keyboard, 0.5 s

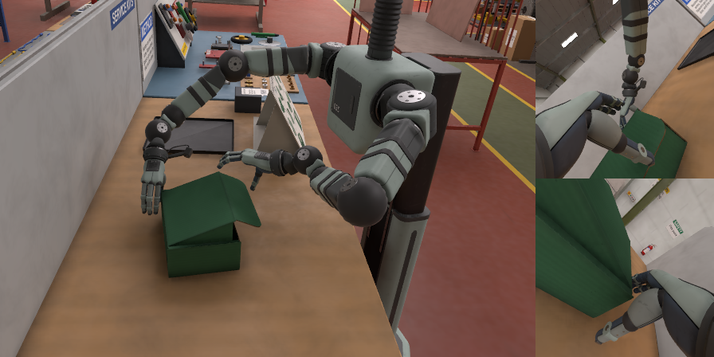R -247 698 1056, 2 97 -25, 2 -25 -97, 81, tips 12 -10 103, 18 89 104, 4 90 105, -10 90 102. L -36 601 1069, -53 82 20, 79 57 -23, 81, tips 13 11 103, 18 -89 104, 3 -90 105, -11 -90 102. Base. Camera 747, 3 49 87, 100 -7 0

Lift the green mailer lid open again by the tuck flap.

L> f24 w5 i2 e5 j12
